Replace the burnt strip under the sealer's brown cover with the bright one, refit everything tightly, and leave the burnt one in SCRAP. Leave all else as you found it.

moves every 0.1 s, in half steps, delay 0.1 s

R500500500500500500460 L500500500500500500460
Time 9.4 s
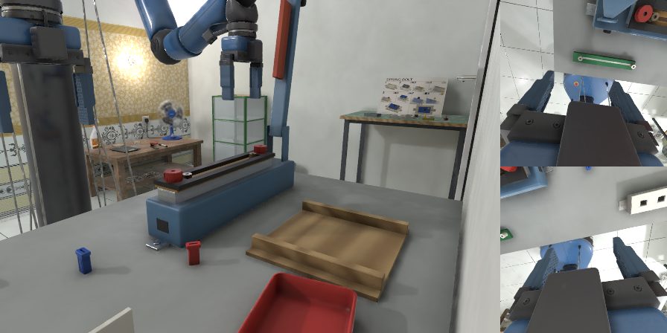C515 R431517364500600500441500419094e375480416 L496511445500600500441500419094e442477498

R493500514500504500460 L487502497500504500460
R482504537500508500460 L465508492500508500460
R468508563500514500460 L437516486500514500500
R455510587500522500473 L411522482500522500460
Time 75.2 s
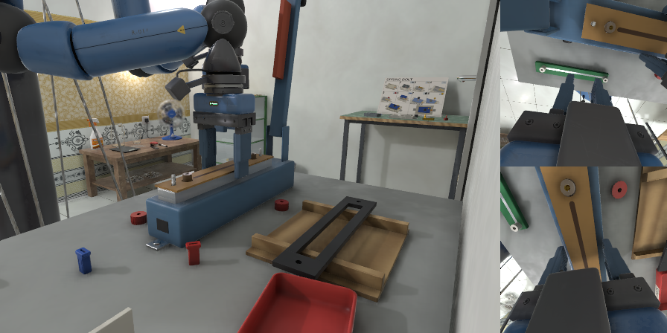C515 R490540386500600500583500444053e411487379 L489526421500600500443500418032e430487472

hold
hold
hold
R500492500500500500492 L499502504500490500500
R500482500 L499508513500472500500
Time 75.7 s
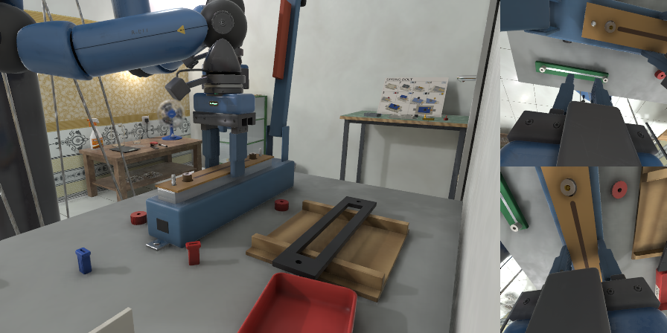C515 R490540386500600500583500444045e411487379 L489527421500600500444500417032e430487472

R500472500 L500518525500446500500
R500466500 L500526535500420500500
R505464495 L502532541500406500500
R517464484 L502532543500400500500
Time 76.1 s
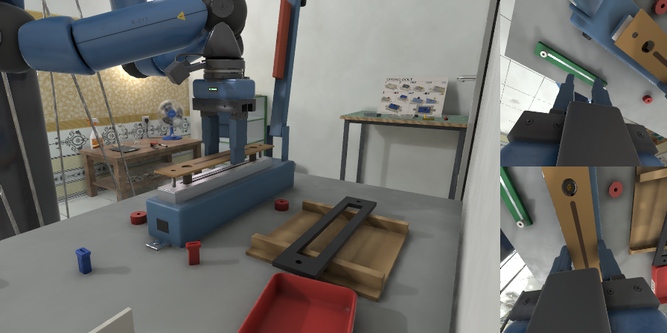C515 R490533386500600500583500444045e411487379 L489531427500600500489500401032e427487475

R534470469 L501532545500398500500
R554484452 L500532543500400500500
R565496437 L508536550500410500500
R572498431 L520544559502426500500
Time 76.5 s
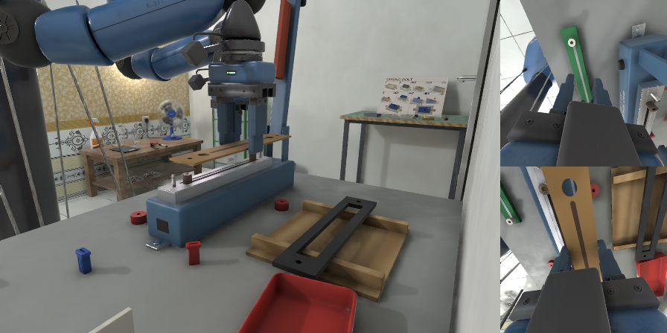C515 R499528377500600500583501444045e419485378 L489539437499600500561500421032e423488479

R568506439 L526540558502450500500
R554522450 L523528544500478498500
R533546467 L515516527
R515572486 L505506511
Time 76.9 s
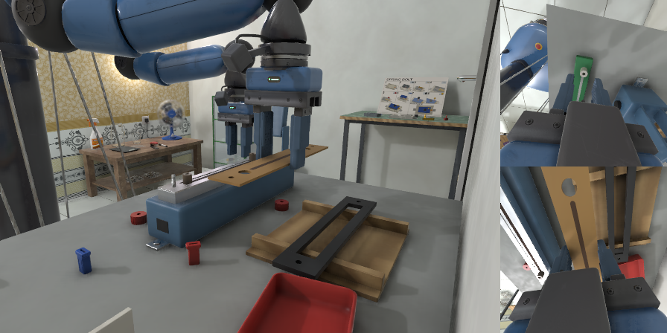C515 R513532365499600500583501444045e433480373 L494547449500600499583500444032e421488481

R503582497
R498576500
R498558500
R499534502
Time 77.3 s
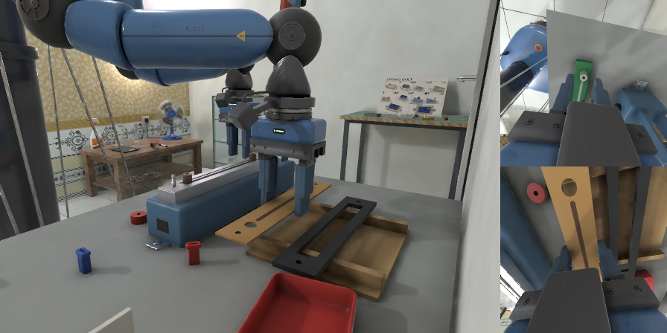C515 R514549363499600500583501444045e436478372 L495547449500600500582500443032e421488481

R499520502 L500500500
R498516500
R498510500
R500504500
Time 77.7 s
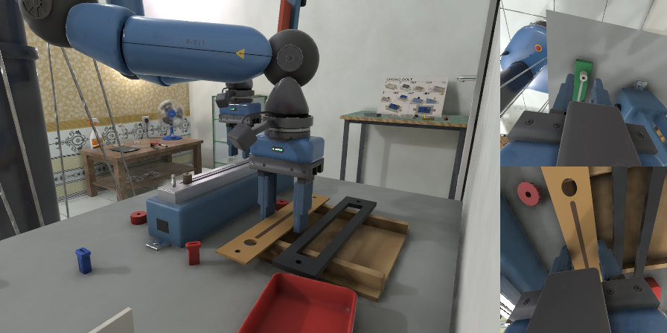C515 R514554363500600500583500444045e436478372 L495547449500600500582500443032e421488481

hold
hold
R500500500500500500512
hold
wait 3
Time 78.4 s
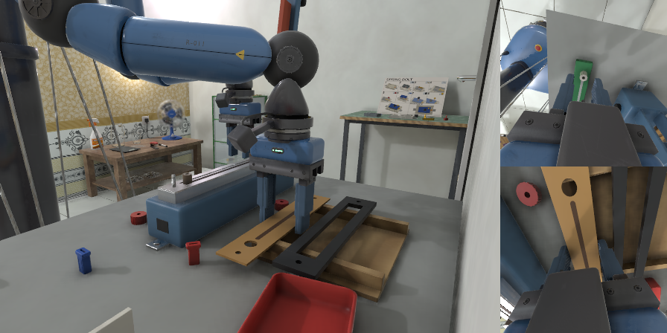C515 R514554363500600500583500444056e436478372 L495547449500600500582500443032e421488481

hold
R500490500
R500474500
R500452500
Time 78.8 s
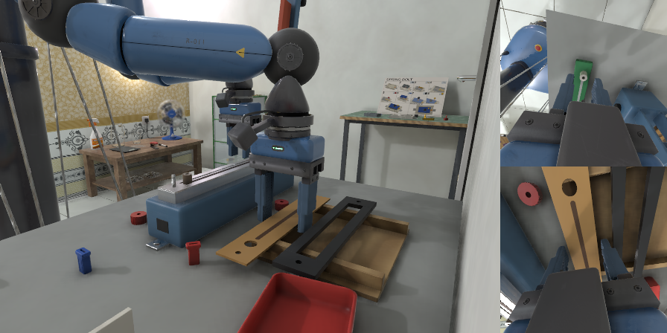C515 R514552363500600500583500444057e436478372 L495547449500600500582500443032e421488481

R498430500
R499418502
R498420509
R493432524
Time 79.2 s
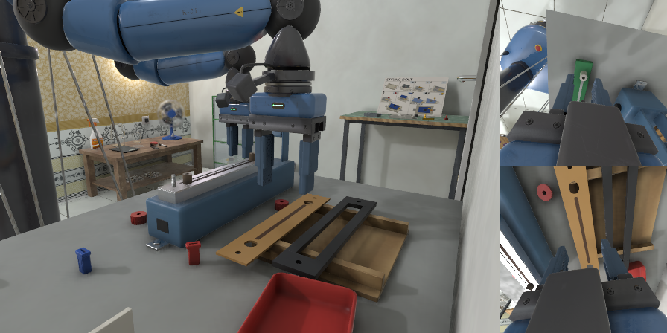C515 R514537364500600500583500444057e434479373 L495547449500600500582500443032e421488481

R488452544
R481472566
R477488584
R473496595
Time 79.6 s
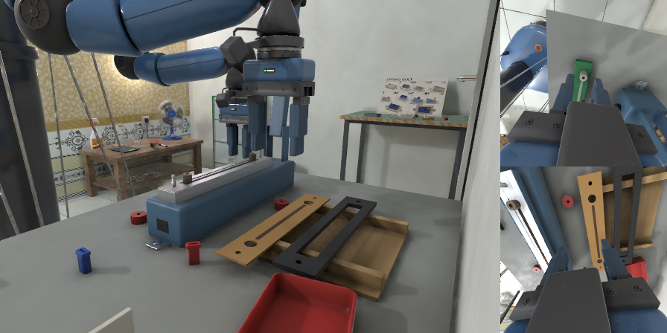C515 R511528373500600500583500444057e432480376 L495547449500600500582500443032e421488481

R472498597
R474498590 L500506500
R476500580 L500518500
R482514562 L500528500
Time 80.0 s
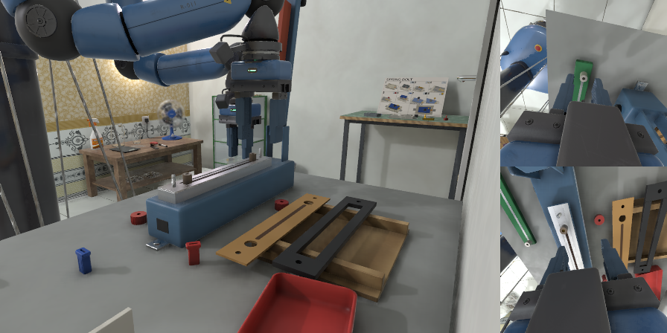C515 R505527396500600499583500444057e427482382 L495548449500600500582500443032e421488481

R489532540 L500530500
R494542520 L502522500
R498542507
R500532500 L500502498
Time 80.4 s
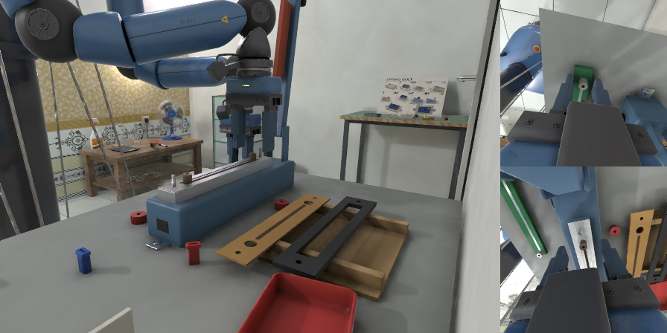C515 R503534404500600500583500444057e425482385 L495554449500600500582500443032e422488481

hold
hold
hold
hold
hold
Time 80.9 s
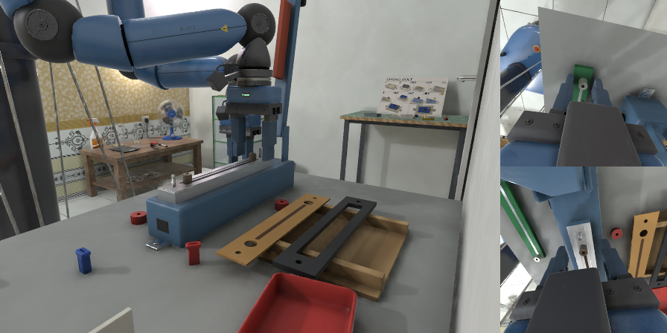C515 R503537404500600500583500444057e425483385 L495554449500600500582500443032e422488481

R500500500500500500460 L500498500500500500475
R500500500500500500460
R498500500500500500460
R498500500500500500460
hold
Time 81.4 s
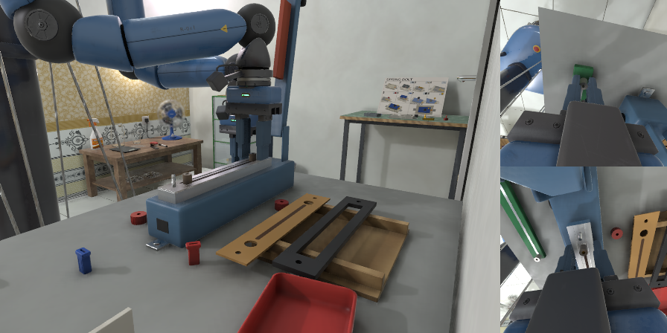C515 R502537404500600500583500444025e425483385 L495554449500600500582500443013e422488481

hold
hold
hold
hold
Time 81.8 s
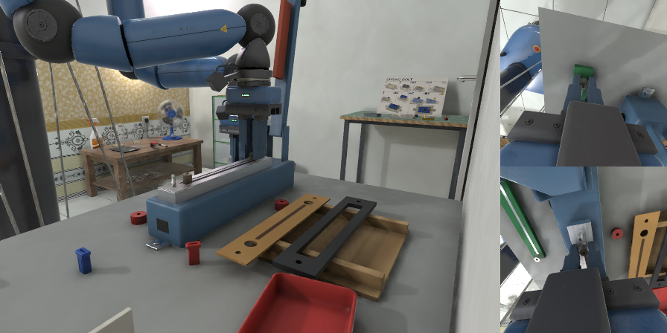C515 R502537404500600500583500444014e425483385 L495554449500600500582500443013e422488481

hold
R500496500
R500488500
R500478500
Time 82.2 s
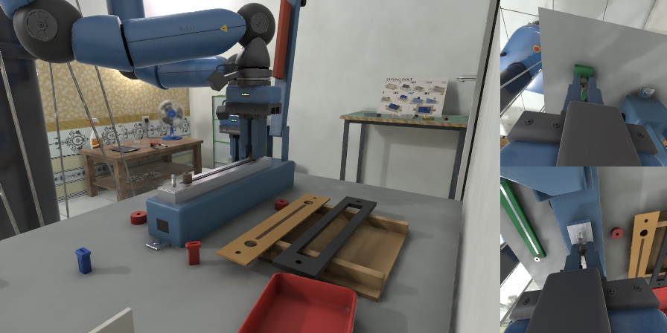C515 R502537404500600500583500444013e425483385 L495554449500600500582500443013e422488481

R500472500
R501468498
R502462483
R506460466500498500500
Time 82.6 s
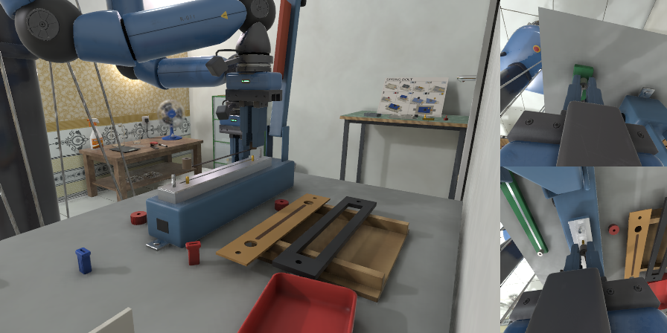C515 R503530403500600500583500444013e425482385 L495554449500600500582500443013e422488481

R511466442500496500500 L500488500
R513472419500496500500 L498474499
R514476402500496500500 L491452488
R516482393498494500500 L483434471
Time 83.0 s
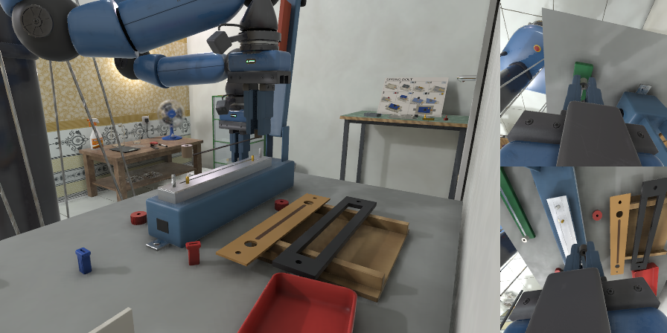C515 R505523388500600501584500446013e427482381 L494549449500600500582500443013e421488481

R517490391498492500500 L477424456
R515496391500492500500 L474426442500500502500
R517498391500494500500 L477442421
R517498391498494500500 L483462405
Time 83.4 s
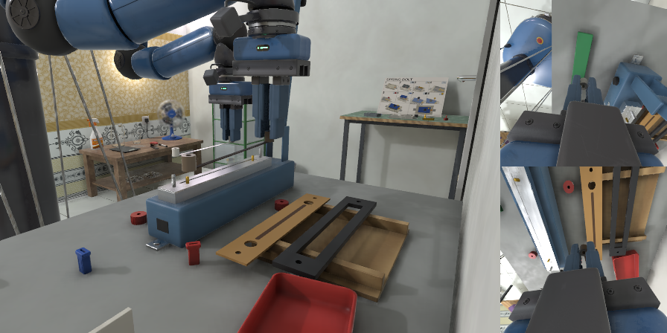C515 R509521364500600501587501451013e431481374 L489533438500600500582500443013e422488480

R517500389498492500500 L494476405
R517500389498492500500 L509484409
R517500391500492498500 L534490418
R518500395500492498500 L555496427
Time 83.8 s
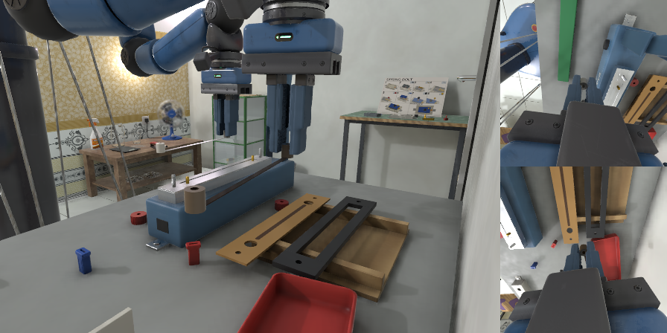C515 R512521339499600501590501456013e437477365 L490528417500600500582501443013e430486471

R515504408498494500500 L559504439
R511512425498496500500 L552510453
R507536453 L532522472
R503556479 L514530488
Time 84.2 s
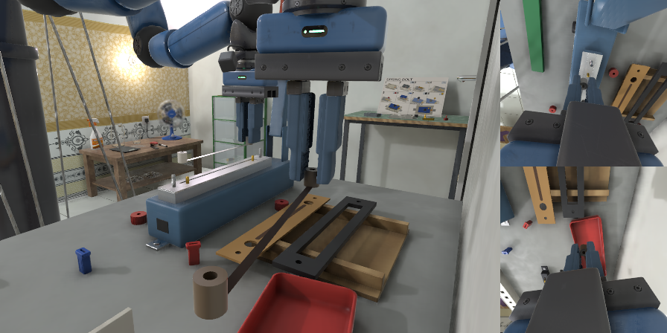C515 R515524320499600501592501460013e443471355 L502530404499600500582501443013e443481459

R499560494 L504520499
R500552500 L499506502
R500530502
R500508502
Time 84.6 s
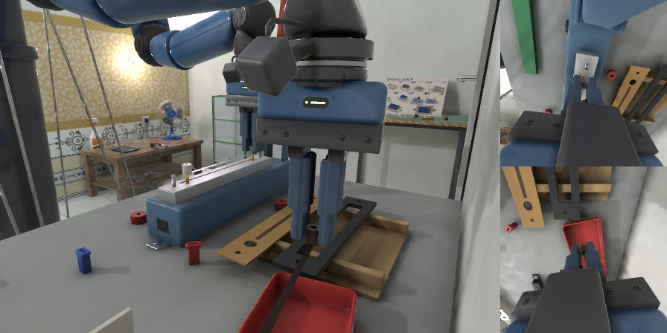C515 R515536319499600500592501460013e444470353 L502534404500600500582500443013e444481458

R500500500500498500500
hold
hold
hold
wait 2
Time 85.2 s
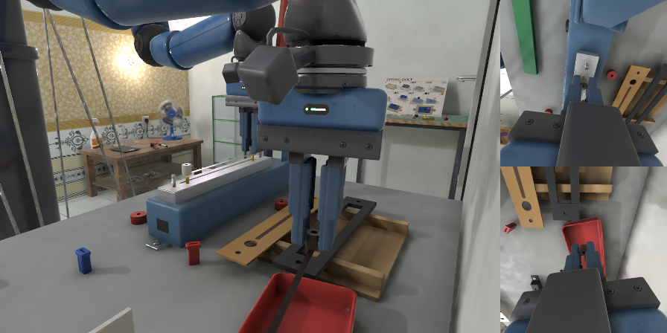C515 R516536319500600500592500461013e444470353 L502534404500600500582500443013e444481458

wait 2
R499528502
R499556502
R499568502
R499568502500498498500
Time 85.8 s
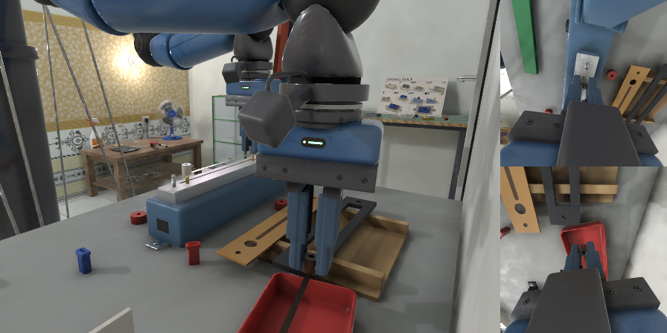C515 R516544319499600500592501461013e445469353 L502534404500600500582500443013e444481458

R498554500
R500532500
R500514500 L498498500
R500502500
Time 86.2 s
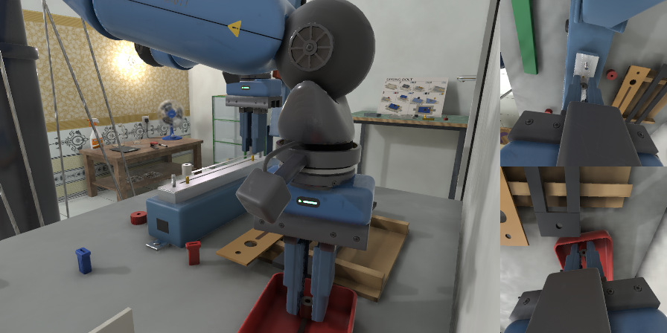C515 R515555319500600500592500461013e449466351 L502534404500600500582500443013e444481458

hold
hold
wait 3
L502500500
hold
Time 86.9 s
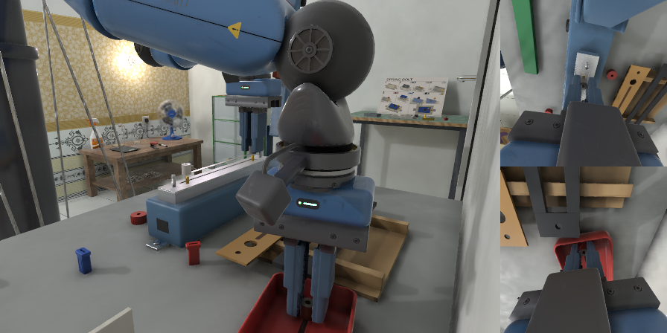C515 R515555319500600500592500461013e449465351 L502534404500600500582500443013e444481458

hold
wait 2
L498504500
L498508500
L500510500
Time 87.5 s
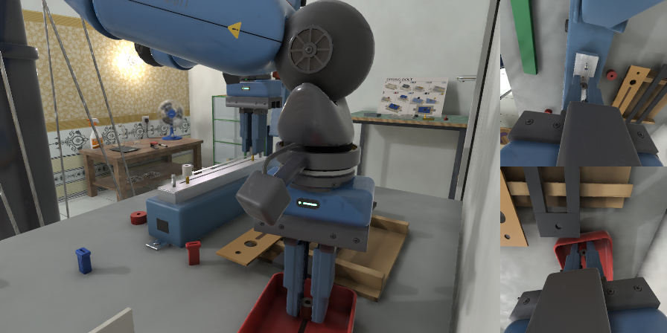C515 R515555319500600500592500461013e449465351 L502535404500600500582500443013e444481458

L500510500
L500508500
L500508500
L500508500
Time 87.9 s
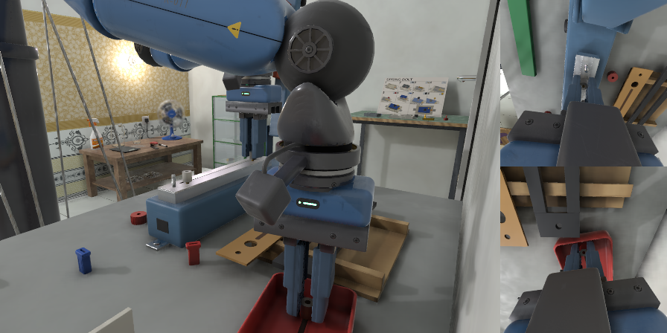C515 R515555319500600500592500461013e449465351 L502537404499600500582500443013e444481458

L500506500
hold
hold
L500500500
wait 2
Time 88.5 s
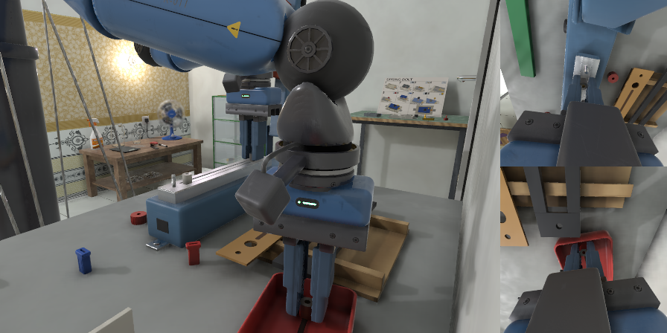C515 R515555319500600500592500461013e449465351 L502538404500600500582500443013e444481458

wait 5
R500500500500500500512 L500500500500500500523
hold
hold
hold
hold
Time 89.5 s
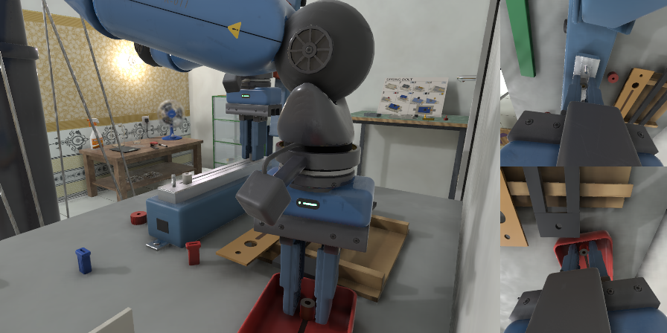C515 R515555319500600500592500461025e449465351 L502538404499600500582500443013e444481458

hold
R500494500 L500494500
R498472500 L500478500
R498448500 L499462502500504500500
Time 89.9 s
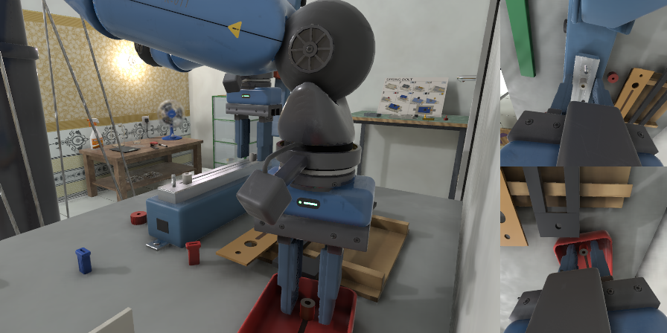C515 R515555319500600500592500461025e449466351 L502537404499600500582500443036e444481458

R499428502 L492452508500514500500
R498420511500502500500 L481452517500530500500
R498430535500504502500 L470470530500558500500
R498450560500508502500 L461490542500584500500
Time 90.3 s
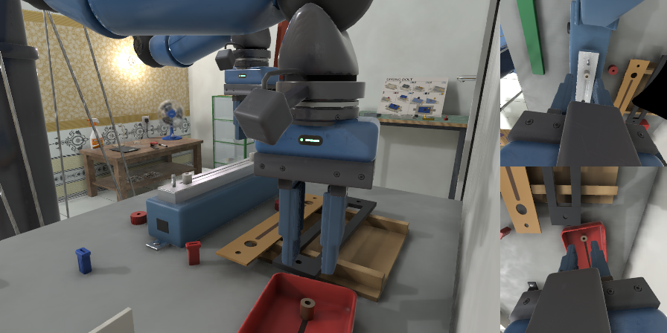C515 R515540320501600500592499461025e443470354 L501528405500600500575500434036e443481459

R498476585500510500500 L458498547500600500500
R496498604500512500500 L462500546500610500500
R496506612500514502500 L471500542502614500500
R496508612500516502500 L479500534502610500500
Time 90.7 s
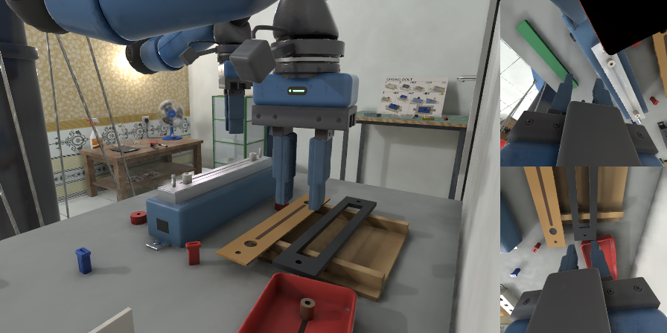C515 R515534337500600500589500454025e439476363 L492526415500600500511500401036e434485468

R497510597502514500500 L487502524500586502500
R497514581502510500500 L492502516500560502500
R498524554500506500500 L496500509502532500500
R499532531500504500500
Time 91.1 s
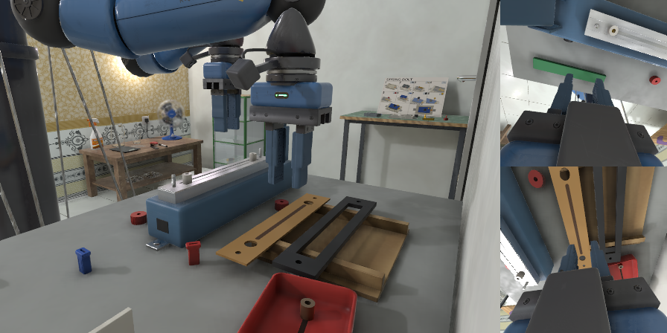C515 R514536359500600500584500445025e435479371 L489526421500600500447500415036e430487472

R499520515 L500500500500500500500
R501506504
hold
hold
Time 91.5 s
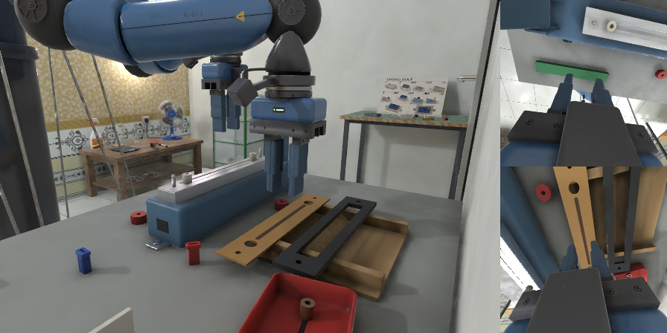C515 R514540364500600500583500444025e435479373 L489526422500600500443500418036e430487472

R500498500500500500533
hold
hold
hold
hold
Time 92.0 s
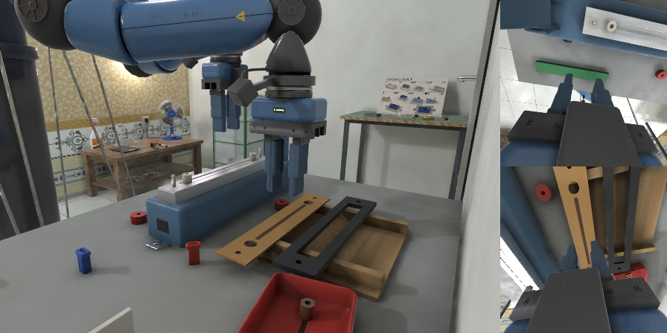C515 R514540364500600500583500444027e435479373 L489526422500600500443500418036e430487472

hold
hold
hold
R500502500
R500514500
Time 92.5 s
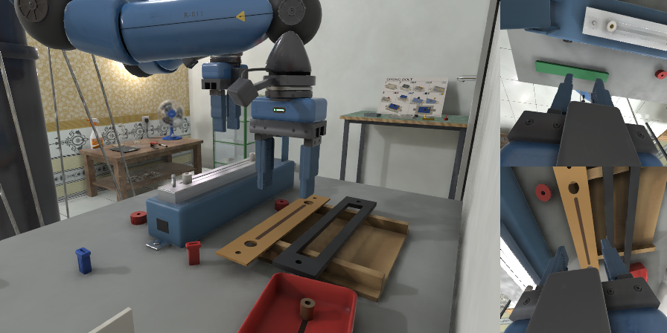C515 R514540364500600500583500444058e435479373 L489526422500600500443500418036e430487472

R500528498
R500540498
R500546500
R500542500
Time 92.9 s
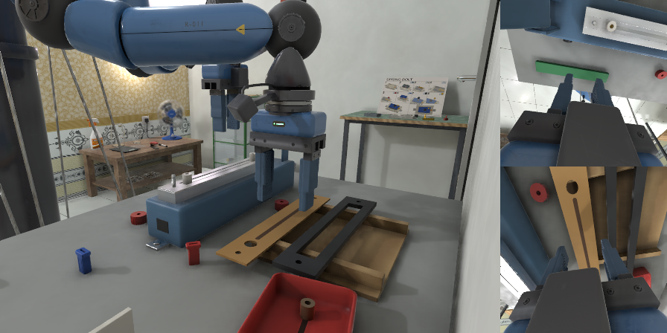C515 R514546363500600500583500444058e435478373 L489526422500600500443500418036e430487472

R498534500
R498518500
hold
hold
